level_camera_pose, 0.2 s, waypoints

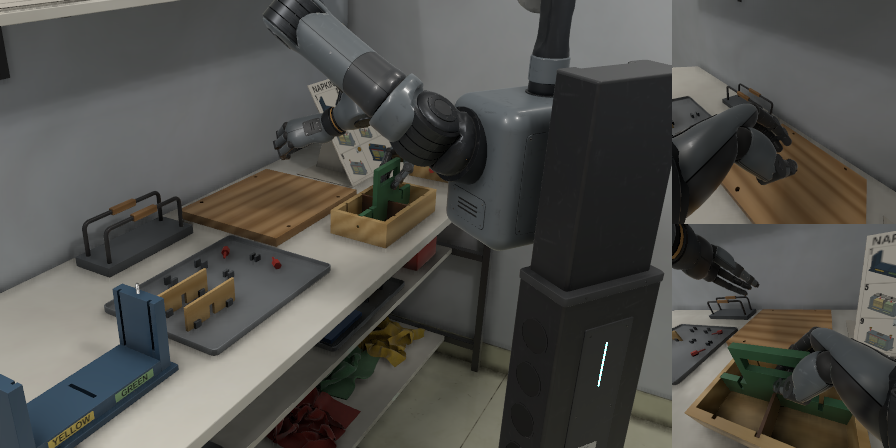R 135 609 1603, -38 73 -57, -85 -2 53, 6, tips 17 34 123, 24 57 125, 6 57 125, -13 57 121. L -97 505 1584, -27 64 72, 93 -1 36, 22, tips 17 -28 124, 25 -66 125, 6 -66 125, -14 -66 121. Base. Camera 708, 0 41 91, 100 -1 0
R534652651462573443415498553006t500500500i500500500m500500500r500500500 L476626646473564572593499536022t500500500i500500500m500500500r500500500 B500500500

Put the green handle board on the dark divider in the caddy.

R534652651462573443416498554000t500499500i500501500m500501500r500501500 Lr500501500
